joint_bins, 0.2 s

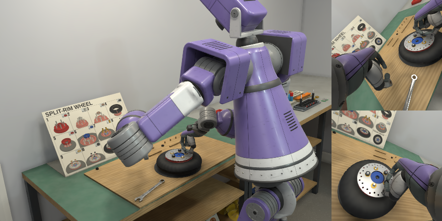R joints 16 17 -51 121 -22 -90 71, 338 -25 68, 8 12 -99, 95 -31 4, 2, tips 17 34 106, 18 58 108, 7 45 63, -10 42 56. L joints 25 66 -40 129 39 -52 27, 357 196 122, 0 0 -100, -86 51 0, 9, tips 17 -30 106, 18 -64 108, 6 -43 74, -10 -40 66. Torso joints 516. Base. Camera -591 967 709, 69 -65 -31, -70 -71 -5

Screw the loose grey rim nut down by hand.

144 165 117 137 170 177 86 15 128 126 128 128 129 128 128 128 128 128 128 128 128 129 128 129 128 128 128 24 128 128 128 128 128 128 128 128 128 128 128 128 127 128 128 128
